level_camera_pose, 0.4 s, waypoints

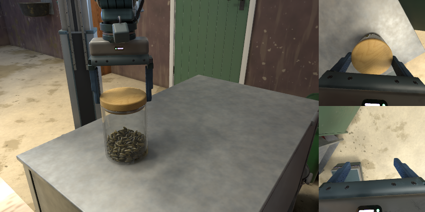R -776 146 435, 0 100 0, -100 0 -10, 110. L -78 205 503, 0 100 0, -99 0 -10, 97. Camera 353, 0 41 91, 100 0 0
R306537359500600500400500490110 L481551376500600500401500490097

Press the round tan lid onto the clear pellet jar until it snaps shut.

L481552376500600500401500490110
